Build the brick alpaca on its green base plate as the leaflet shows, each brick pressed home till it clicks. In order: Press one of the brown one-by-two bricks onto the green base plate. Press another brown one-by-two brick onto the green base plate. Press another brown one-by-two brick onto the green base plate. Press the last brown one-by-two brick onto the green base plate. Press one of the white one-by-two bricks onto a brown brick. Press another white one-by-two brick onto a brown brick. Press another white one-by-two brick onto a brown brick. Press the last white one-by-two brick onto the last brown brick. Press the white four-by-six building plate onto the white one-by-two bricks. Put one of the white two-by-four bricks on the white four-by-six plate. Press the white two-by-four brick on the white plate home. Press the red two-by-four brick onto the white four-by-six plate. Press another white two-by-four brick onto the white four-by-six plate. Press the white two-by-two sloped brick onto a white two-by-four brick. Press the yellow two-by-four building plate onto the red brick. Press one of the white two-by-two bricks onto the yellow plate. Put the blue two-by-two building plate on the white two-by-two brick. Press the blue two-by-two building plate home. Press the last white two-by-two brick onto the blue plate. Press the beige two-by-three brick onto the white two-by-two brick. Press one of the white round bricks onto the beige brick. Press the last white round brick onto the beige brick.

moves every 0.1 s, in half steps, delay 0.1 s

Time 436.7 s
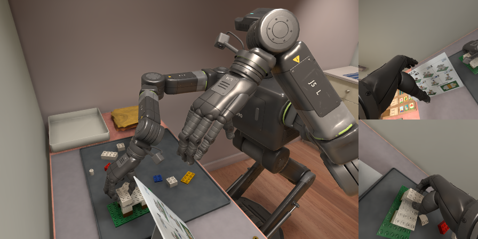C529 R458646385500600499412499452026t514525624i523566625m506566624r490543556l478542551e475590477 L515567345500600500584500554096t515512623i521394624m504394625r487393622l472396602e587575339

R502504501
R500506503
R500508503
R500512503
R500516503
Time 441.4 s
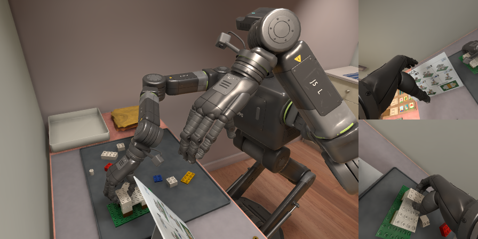C529 R457649384500600498414499449026t513525624i523566624m506566624r490543556l478542551e475592477 L515567345500600500584500554096t515512623i521394624m504394625r487393622l472396602e587575339

R501504506t500498500i500502500m500502500
R501498506t500497501i500502500m500502500
R501496506t501494500i500505500m500505500r500499501l500499501
Rt502495501i500505501m500505501r500497503l500500503
Rt502495501m500503501r500498506l500499504
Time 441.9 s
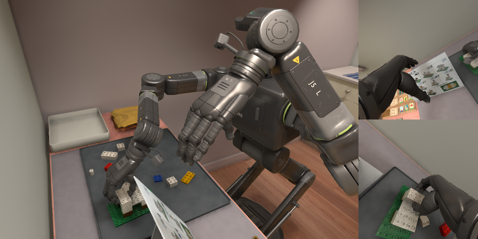C529 R457649385501600499414500449033t513522624i523570625m506570624r490542556l478542551e474591478 L514568344500600500584500554096t515512623i521394624m504394625r487393622l472396602e587575340

Rt501500501r500499504l501497504
Rm500501501r500500503l501498505
Rr500500502
Rr500500502
Rr500500502l500500502
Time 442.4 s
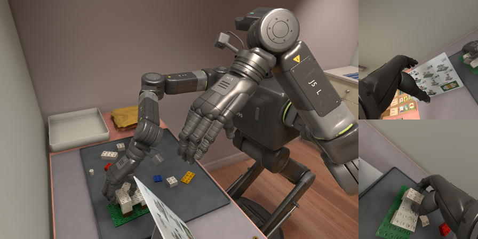C529 R458648385500600499414499449039t515519625i523573625m506574625r490540562l479539558e474590478 L514567345500600500584500554096t515512623i521394624m504394625r487393622l472396602e587574339

Rr500500502
R502500501r500500502
Rr500500502
hold
R500500503
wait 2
R500486503t500501500m500499500
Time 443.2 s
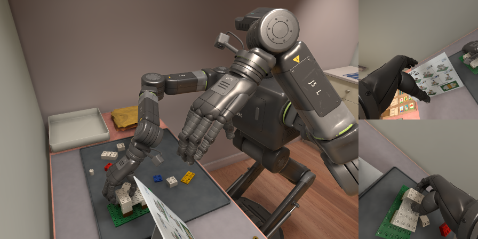C529 R458649385500600499414499449039t515519625i523573625m506574625r490540566l478539560e474591478 L514567345500600500584500554096t515512623i521394624m504394625r487393622l472396602e587574339

R499472502
R488462495498500506500
R478462489498500509500
R473476485498500509500
R475492487496500507500
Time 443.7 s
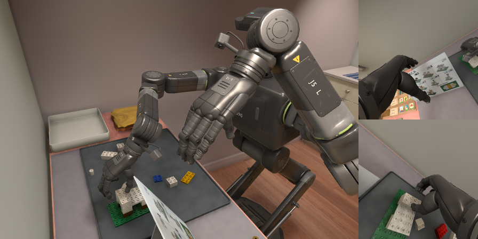C529 R454642382496600498414495449038t515520625i523573625m506573625r490540566l478539560e475588476 L514567345500600500584500554096t515512623i521394624m504394625r487393622l472396602e587574339

R484508494
R494510501
R500508503
R502506504
R502508504
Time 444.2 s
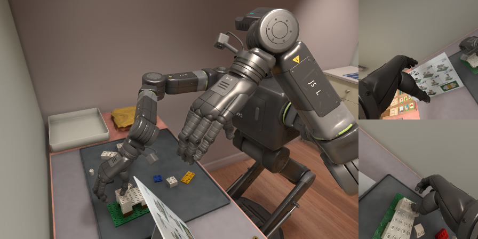C529 R452644381494600496414493449038t515520625i523573625m506573625r490540566l478539560e475589476 L514567345500600500584500554096t515512623i521394624m504394625r487393622l472396602e587574339

R502512504
R502518504
R503522505
R503528505t501499500
R503534505t501498500e500510497
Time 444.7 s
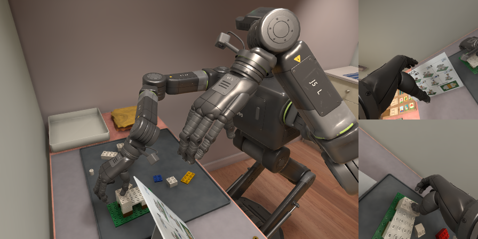C529 R452644381494600496414493449036t514522624i523573625m506573625r490540566l478539560e475590476 L515567345500600500584500554096t515512623i521394624m504394625r487393622l472396602e587575339

R502538504
R503540505t502496501
R501540506
Rt503494503
R499540504t503493503
Rt504492503
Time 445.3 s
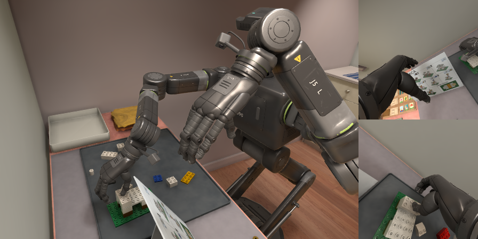C529 R453645382495600496414493449034t513524623i523573625m506573625r490540566l478539560e475590476 L515567345500600500584500554096t515512623i521394624m504394625r487393622l472396602e587575339

Rt504491503
R499536504
R497528503t505490503
R497520503t505489503
R499510502t504489502
R502500501t504490501
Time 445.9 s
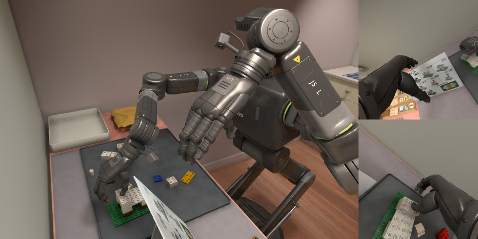C529 R452644382495600496414494449037t515522625i523573625m506573625r490540566l478539560e475590476 L515568345500600500584500554096t515512623i521394624m504394625r487393622l472396602e587575339

R502490501
R502486501
Rt499499500
R502492504t497505499
Rt497507499
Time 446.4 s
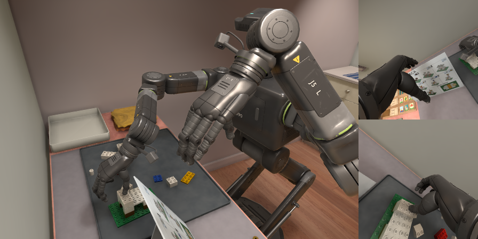C529 R452642381494600497414493449045t518513626i523573625m506573625r490540566l478539560e475589476 L514567345500600500584500554096t515512623i521394624m504394625r487393622l472396602e587575339

Rt498506499
R500496503500502500500t499500499i500503500m500504500
R498486509500506500500t499493499i500509500m500509500
R496472520500512500500t499486500i500514500m500514500
R489472548501522498500t500483500i500517500m500517500e493476520
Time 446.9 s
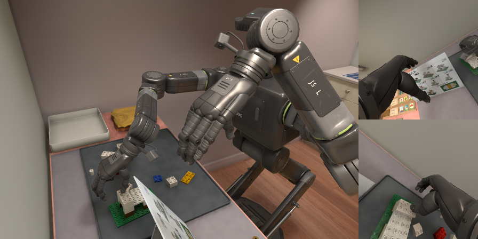C529 R451640383494600497412493453053t515513624i523581626m506581626r490540566l478539560e475587476 L514567344500600500584500554096t515512623i521394624m504394625r487393622l472396602e587575339

R481478573501532498500t500486500i500513500m500514500
R475490589501538496500
R474500593501540496500
R474506593501540496500
R476512592501540498500e488498545
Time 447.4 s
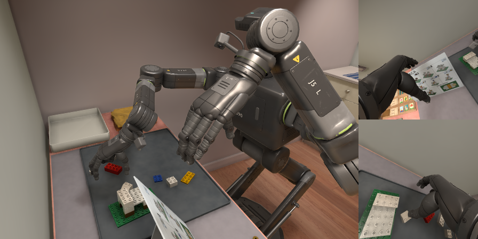C529 R446637401496600499402495479080t515499624i524594626m506595626r490540566l478539560e472584485 L514567345500600500584500554096t515512623i521394624m504394625r487393622l472396602e587574339

R477516593503540497500
R476520592501542496500
R477528590500542497500
R478536586500540497500
R480544577500538497500
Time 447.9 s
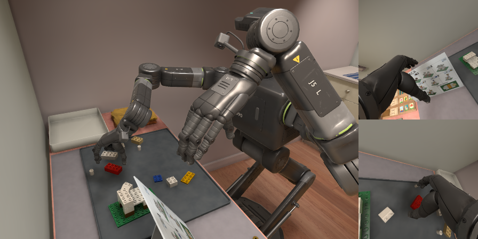C529 R439644425498600500402498517081t515499624i524594626m506595626r490540566l478539560e469587500 L514567345500600500584500554096t515512623i521394624m504394625r487393622l472396602e587575339

R483548561500534497500e497522519
R491546539500526497500
R496534517501516498500
R501520506501508498500
R502506501
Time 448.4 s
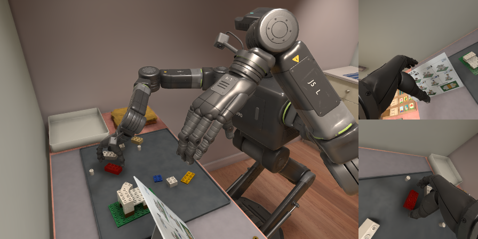C529 R436654434500600501407500537081t515499624i524594626m506595626r490540566l478539560e468592502 L514567345500600500584500554096t515512623i521394624m504394625r487393622l472396602e587575339

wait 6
R500496500
hold
hold
hold
R502508501t500505500i500496500m500495500
R502518501499500502500
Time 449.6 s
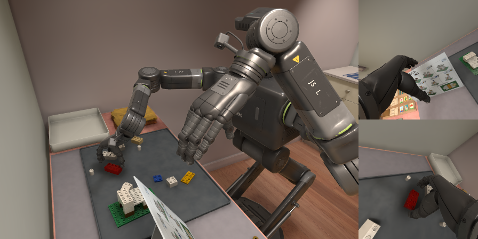C529 R436654433500600501407500537081t515499624i524594626m506595626r490540566l478539560e468592502 L514567345500600500584500554096t515512623i521394624m504394625r487393622l472396602e587575339

R502526501t500505500
R502526501t500505500i500496500m500495500
R502520501t500505500i500496500m500495500
R502510501t500505500i500496500m500495500
Rt500505500i500496500m500495500
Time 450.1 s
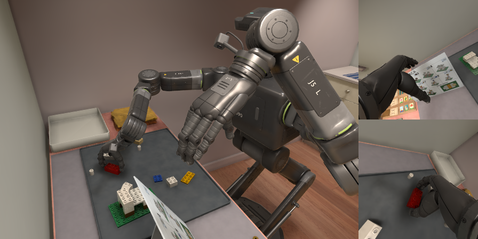C529 R436660433500600500407500537065t515507624i523587626m506587626r490540566l478539560e468595501 L514567345500600500584500554096t515512623i521394624m504394625r487393622l472396602e587575339

R502500504t500504500i500496500m501495500
Rt500499500i500496500m501500500
Rt500501500i500501500m500499500
Rt501514500i500496500m500494499r500500499l501500499
Rt502527496i499490499m499488497r500500497l501500497
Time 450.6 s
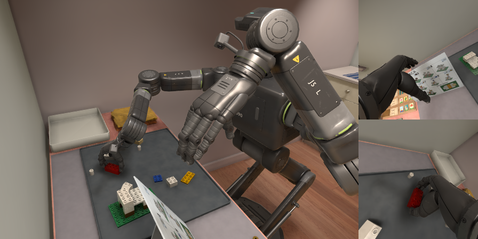C529 R436660433500600500407500537062t515508624i524585626m506585626r490540566l478539560e468595502 L514567345500600500584500554096t515512623i521394624m504394625r487393622l472396602e587575339

Rt502534494i499484498m500484496
Rt502531494r500500497
Rt501532493i499482498m500482496r500500497l501500497
Ri499483498
Rr500500497
R502492501500496500500r500501497l500500498
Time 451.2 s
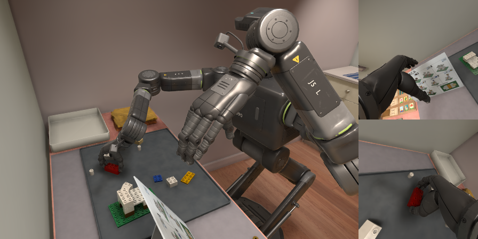C529 R436660433500600500407500537057t515511624i524584625m507584625r490540561l479539555e468595502 L514567345500600500584500554096t515512623i521394624m504394625r487393622l472396602e587575339

R503478500500486500500
R503466497500476500500
R505462494500466500500r500501498l500501498e498474524
R508462491500460500500e498474527
R512466489500458500500e500478528
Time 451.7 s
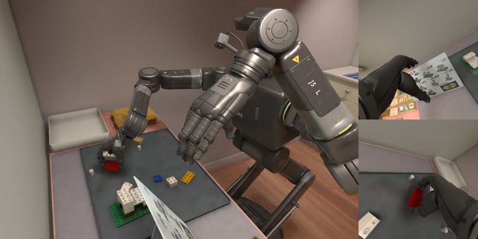C529 R437654432500600500402500519057t515511624i524584625m507584625r490541558l479540552e468591507 L514568345500600500584500554096t515512623i521394624m504394625r487393622l472396602e587575339

R513468485500458500500t503532493r499501499l500501499
R515468482497458500500
R517472480497460500500
R518474479500460500500
R518476476500460500500
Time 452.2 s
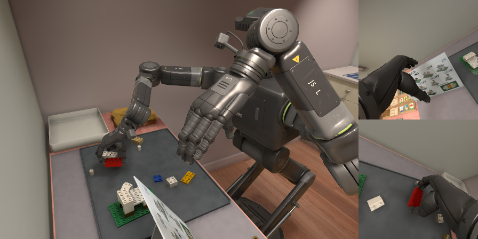C529 R440648428500600500401500486057t515511624i524584625m507584625r490542556l478541551e468588511 L514567345500600500584500554096t515512623i521394624m504394625r487393622l472396602e587575339

R519478474500458500500
R519480474500458500500e501490508
R521480475498458499500e502486504
R521482475497458500500
R520482473499458502500
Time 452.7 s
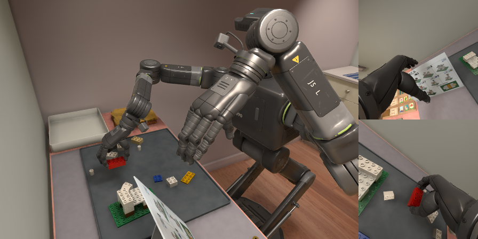C529 R445642421500600500414500449057t515511624i524584625m507584625r490542556l478541551e468585514 L514567345500600500584500554096t515512623i521394624m504394625r487393622l472396602e587574339

R520486473500458500500
R520486473500460500500
R520486473498460499500
R522488471498458499500
R522488471498458499500
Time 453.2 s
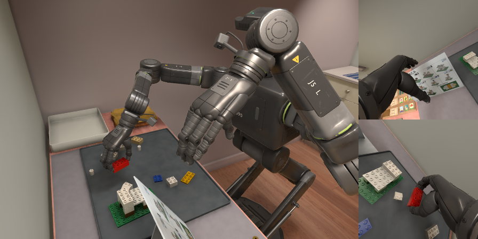C529 R450639414500600500437500422057t515511624i524584625m507584625r490542556l478541551e468586513 L514568345500600500584500554096t515512623i521394624m504394625r487393622l472396602e587575339

R524490471499458502500
R523492472499458502500
R523492472500458500500
R522492471500458500500e499504473
R522494471500458500500e500504469
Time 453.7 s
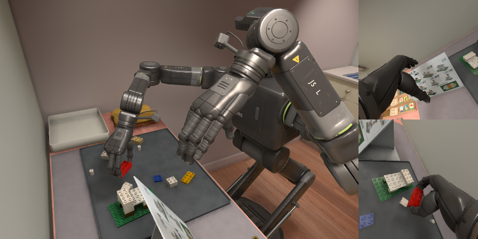C529 R455637406501600499469500405057t515511624i524584625m507584625r490542556l478541551e468587508 L514567345500600500584500554096t515512623i521394624m504394625r487393622l472396602e587575339

R522494471500458500500
R523494470498458499500
R522500471498458499500
R522500471499458502500
R522502471499458502500
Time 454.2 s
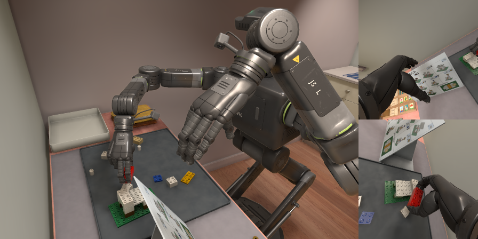C529 R460637400501600499501499400057t515511624i524584625m507584625r490542556l478541551e468590501 L514567345500600500584500554096t515512623i521394624m504394625r487393622l472396602e587574339

R523504472500458500500
R522508474500458500500
R519512474500458500500
R517520480500460500500
R513526485500462500500
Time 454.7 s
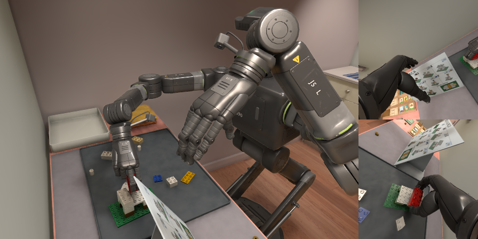C529 R465639392501600500537499407057t515511624i524584625m507584625r490542556l478541551e471595489 L514567345500600500584500554096t515512623i521394624m504394625r487393622l472396602e587574339

R509524492499472502500
R504518498499486502500
R500510503
R500506503500500500500
R500502503
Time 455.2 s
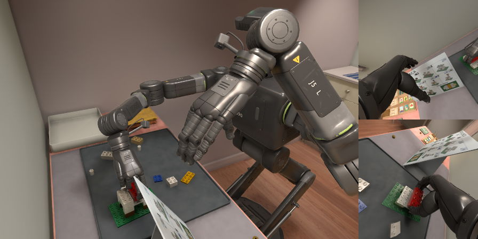C529 R467645390501600500554499416057t515511624i524584625m507584625r490542556l478541551e473599482 L514567345500600500584500554096t515512623i521394624m504394625r487393622l472396602e587574339

hold
hold
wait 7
R499498502e500492497
R496500502502502501500
R496502502
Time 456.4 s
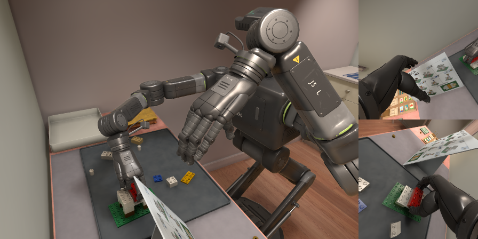C529 R467645390501600500554499416057t515511624i524584625m507584625r490542556l478541551e473598482 L514568345500600500584500554096t515512623i521394624m504394625r487393622l472396602e587575339

R500504503
R503504503
R503504503
R500506503
R500506503
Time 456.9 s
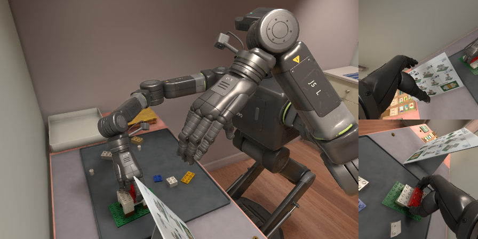C529 R467646390501600501554500416057t515511624i524584625m507584625r490542556l478541551e473599482 L514567345500600500584500554096t515512623i521394624m504394625r487393622l472396602e587575339

R500510503
R500514503
R500518503500500500500
R500522503
R499526504t502533493m499484497r500501499l500501500
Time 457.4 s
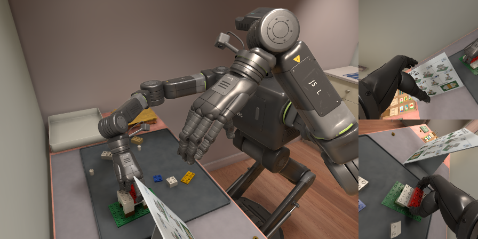C529 R467647390501600500554499416057t515510624i524583625m507583625r490542556l478541551e473600482 L515567345500600500584500554096t515512623i521394624m504394625r487393622l472396602e587575339

R499530504
R497532503
R499534504
hold
R499532504
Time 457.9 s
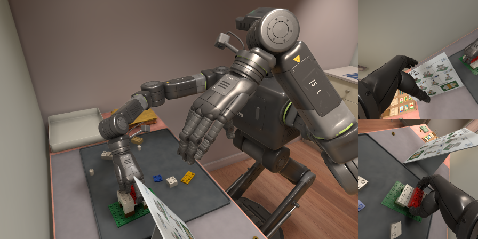C529 R467648389500600499554499416057t515510624i524582625m506582624r490543556l478542551e473600482 L515567345500600500584500554096t515512623i521394624m504394625r487393622l472396602e587575339

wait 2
R499522504t501518499i499493500m500492500
R499514504t500501500i500500501m500500501
R499506504t500499500i500501500m500501500
R499496504t500498500i500501500m500501500
Rt500498500i500502500m500501500
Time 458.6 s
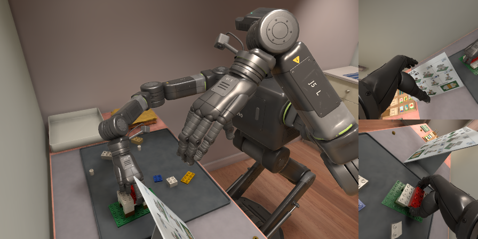C529 R467649389501600501554500416061t515508624i524584625m506584625r490543556l478542551e473601482 L514568344500600500584500554096t515512623i521394624m504394625r487393622l472396602e587575339

Rt500498500i500502500m500502500
Rt500493500i500508500m500509500r500499504l501498502
R500494503t500491500i500510500m500511500r500499503l500499503
R499480504500508500500t500493500i500508500m500508500r500498507l501498505
R499464507500518500500t500497500r500499504l500499503
